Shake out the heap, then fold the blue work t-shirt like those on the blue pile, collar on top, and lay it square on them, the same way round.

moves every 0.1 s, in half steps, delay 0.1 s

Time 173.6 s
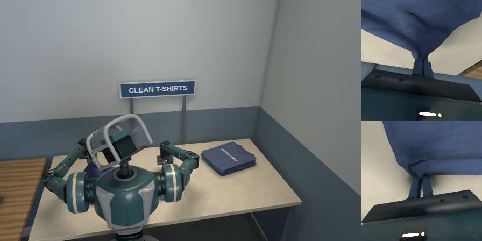C528 R483815643500600500403500477008e525745582 L359790630494592538401500485002e338754540

R502506500
hold
R502504500
hold
hold
hold
hold
R502506500
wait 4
R502504500
hold
hold
hold
R502506500
hold
hold
hold
R500504500
hold
hold
R502506500
hold
hold
hold
R502500500 L500500502
R502492500502500500500 L500500504
R504484502 L500500506502500500500
R504476504504498502500 L499500508506500500500
R504474504506498502495 L499502510506500500500
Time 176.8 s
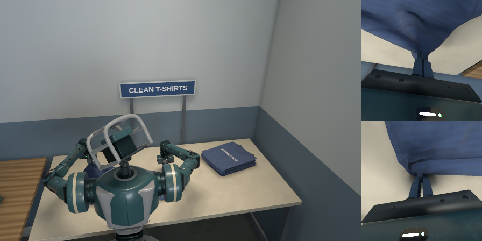C528 R483813643500600501403500477008e526744582 L359791631494592539401500485002e338754540

R506474506 L499502514506500500500
R505478508506502500500 L499502516508500503500
R505484510508502503500 L497502518510502503500
R507490515510504503500 L496504520512504501500
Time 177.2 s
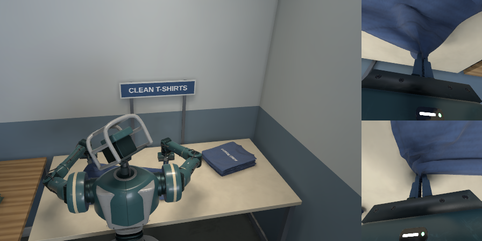C528 R484808644499600506403500477005e529742582 L359791635494590544401500485002e339755540

R507490519510506503500 L496506524516506501500
R506492523512506503500 L494508528516506503500
R508494525512506501500 L494508530516506503500
R508496525510506501500 L496510528514504501500
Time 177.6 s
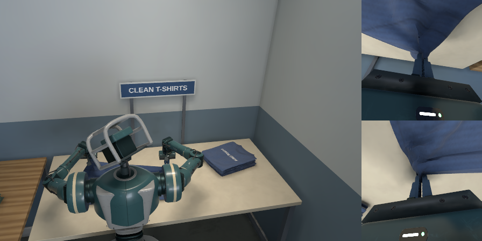C528 R485806649497599514402500481005e531741581 L358792640495584553400500490002e339757539

R506496523508506501500 L496510524512504501500
R505498518508504503500 L496508520510504501500
R503500512 L495506514508502501500
R504502506502502500500 L497502508
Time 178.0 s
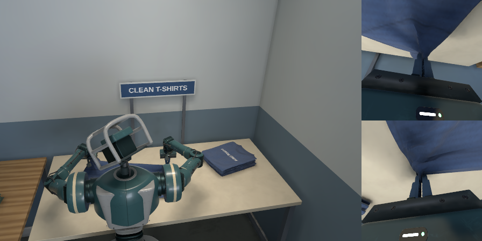C528 R487805653496598520401500484005e531741581 L357794645497580560400501493002e340758539

hold
L498500500
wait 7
R500502502 L500504502
R498506502 L500508504502500502500
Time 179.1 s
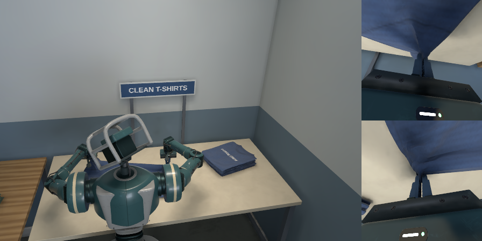C528 R487805654497598520401500484005e531741581 L357795645496579561400501493002e340759539

R494512502 L501514508504500502500
R494514502498500498500 L501518510504500500500
R492518501 L501522512504500500500
R490520503498502500500 L499522512506500502500
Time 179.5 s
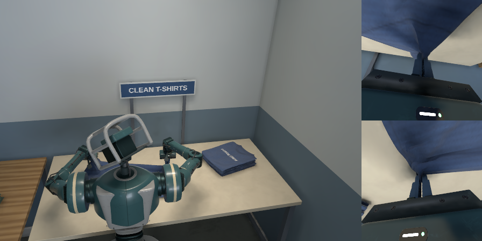C528 R486807654497598520401500484005e529742581 L357797647496578563400500493002e341760540

R492518503498502500500 L501520512506500502500
R492514501498500500500 L499518512506500500500
R494512502498500500500 L499516508
R496510502 L500510504502500500500
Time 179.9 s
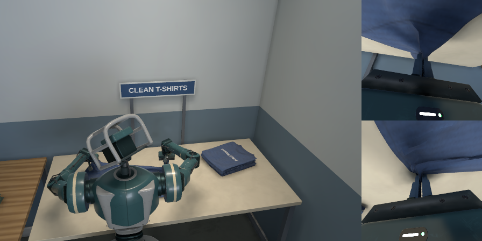C528 R484811655498598518401500485005e525744582 L357802650495575566400499494002e343762540

L502504504
hold
L500500500
hold
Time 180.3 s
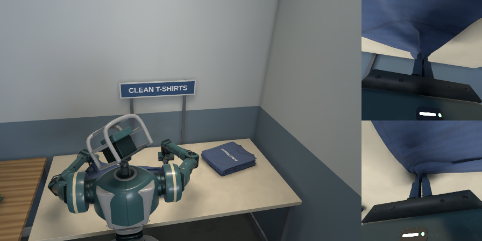C528 R483812655498598517401500485005e524744583 L357803650495574567400499494002e344763540

hold
hold
R500500500500500500510
R500500500500500500507
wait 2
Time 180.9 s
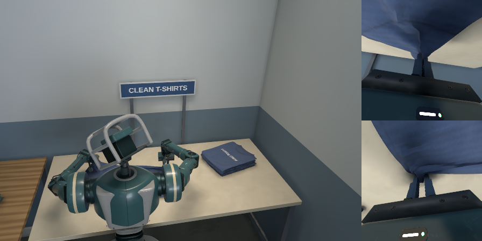C528 R483812655498598517401500485012e524744583 L357803650495575567400500494002e344763540

hold
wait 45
R500498500500500500511
hold
hold
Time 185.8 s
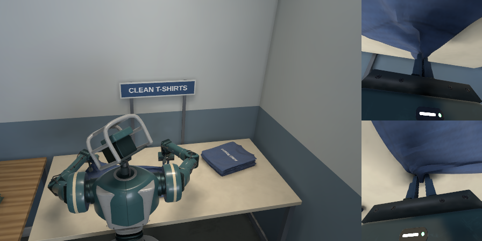C528 R483812655497598517401500485021e524744583 L357803650495575567400500494002e344763540

hold
R500500500500500500512
R500498500
hold
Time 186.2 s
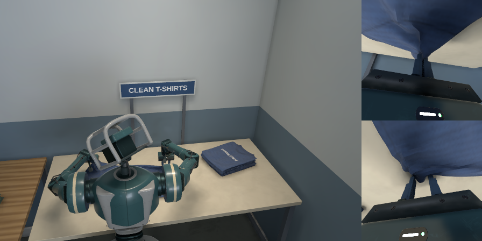C528 R483812655497598517401500485035e524744583 L357803650495575567400500494002e344763540

hold
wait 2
R500490500500502500500
R500480500500504500503
R500466502500506502500
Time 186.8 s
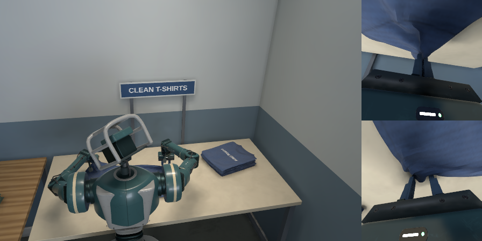C528 R483811655498598517401500486035e524744583 L357803650495575567400500494002e344763540

R500458502498510502505
R500462502498514502500
R498474502498520504500
R500484504500526506500
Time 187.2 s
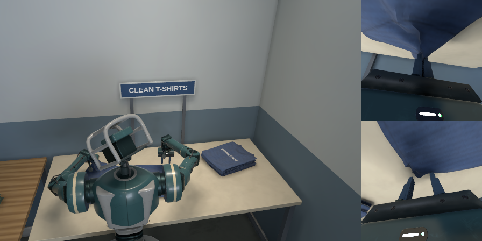C528 R483803655498599517400499493041e525740583 L357803650495575567400500494002e344763540

R500490504500532506500
R500492502500534506500
R500492502500532506500
R500494504500532506500
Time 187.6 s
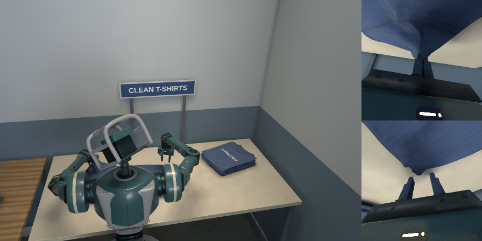C528 R483800656497599517401495516041e525739583 L357803650495575567400500494002e344763540

R502494504498534506500
R500494502498534506500
R500494502500532506500
R500496504500532506500
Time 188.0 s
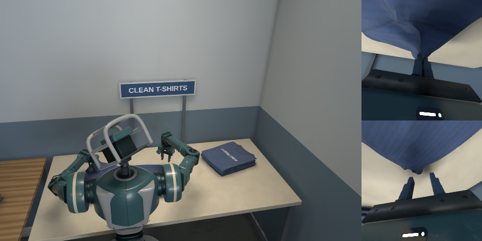C528 R483799656497599517409491540041e525739584 L357803650495575567400500494002e344763540

R502496504500534506503
R502496504500534506500
R502496504500532506500
R502496504498532506500
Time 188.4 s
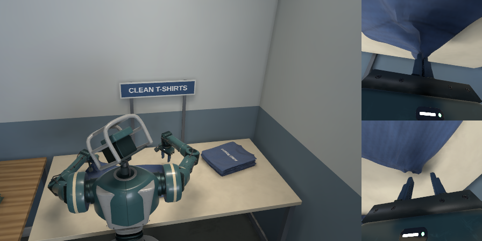C528 R483798657497598517422487562044e524739584 L357803650495575567400500494002e344763540

R502498504498534506500
R502498504500534506500
R502498502500532506500
R504498504500532506500
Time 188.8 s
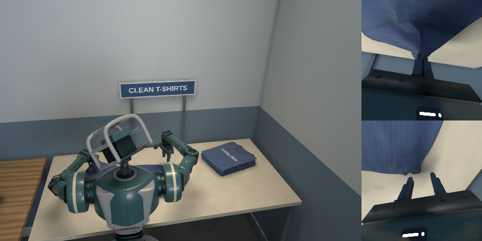C528 R484797658497599517441485579044e523739584 L357803650495575567400500494002e344763540

R504498504500534506500
R502500504500534506500
R502500504500532504500
R504500504498528504500
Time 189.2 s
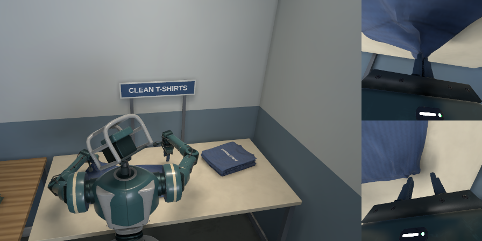C528 R484797659497598517464483592044e523739584 L357803650495575567400500494002e344763540

R504500504498526504500
R502500502500520504500
R500500500500512502500
R500500500500506502500
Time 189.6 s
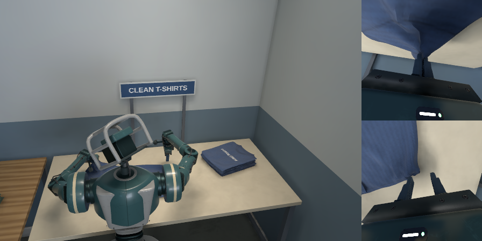C528 R485797660497599517482483597044e522739584 L357803650495575567400500494002e344763540

hold
hold
R496504498498502500500
R490510495
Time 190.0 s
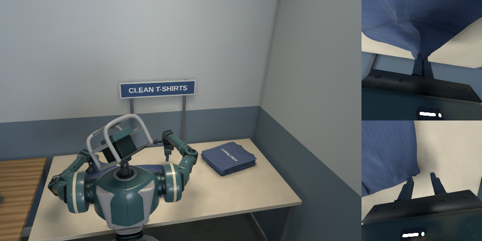C528 R485797660497599517485483597044e522739584 L357803650495575567400500494002e344763540

R483518493494504500500
R481524492492506499500
R479530492490508499500
R481534492490510499500
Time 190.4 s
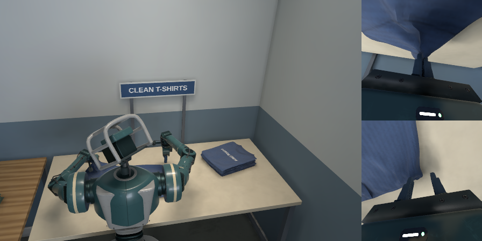C528 R482801658498599513488487598044e518741585 L357803650495575567400500494002e344763540

R486536495492508497500
R492538497494504498500
R496536498496500500500
R498532498
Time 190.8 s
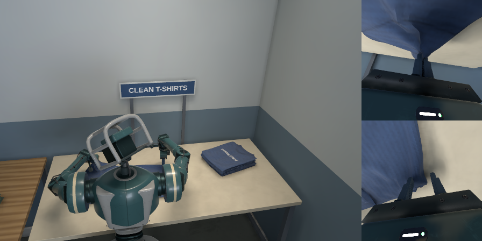C528 R479808657500600507494493600044e510743586 L357803650495575567400500494002e344763540

R500526500
R498518502500500500500
R498510500
R500502500
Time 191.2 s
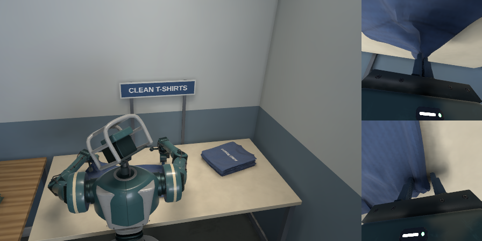C528 R478814657499600506493494600044e507746586 L357803650495575567400500494002e344763540

R502500500
hold
hold
R500502500
R500504500
